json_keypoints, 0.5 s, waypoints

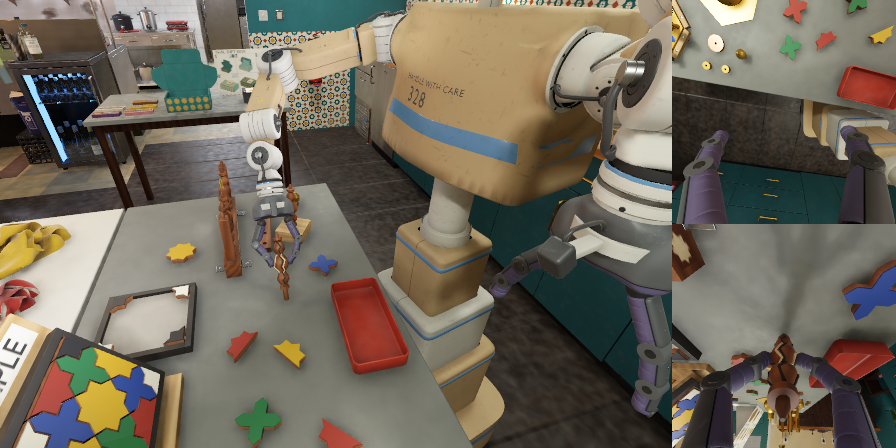R 427 -82 86, 11 52 -85, -98 22 0, 26, tips 0 -22 146, 0 20 146. L 307 432 321, 0 0 -100, 0 -100 0, 126, tips 0 75 146, 0 -74 147. Base. Camera 608 523 599, -39 -73 -56, -88 47 0
{"right": {"points": [413.2, -144.1, 187.2, 449.1, -86.8, 85.5, 404.5, -76.9, 85.6], "thumb": [0.0, -21.9, 145.7], "index": [0.0, 20.4, 146.3]}, "left": {"points": [307.3, 432.4, 441.3, 307.1, 359.1, 321.4, 307.1, 505.2, 321.1], "thumb": [0.0, 74.6, 146.0], "index": [0.0, -74.1, 146.5]}, "base": [0.0, 0.0, 0.000]}

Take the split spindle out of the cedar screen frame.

{"right": {"points": [407.5, -172.0, 149.6, 436.4, -113.0, 48.0, 406.5, -106.3, 48.0], "thumb": [0.0, -17.9, 144.6], "index": [0.0, 14.0, 144.4]}, "left": {"points": [307.2, 431.9, 441.4, 307.0, 358.9, 321.4, 307.0, 505.0, 321.4]}}
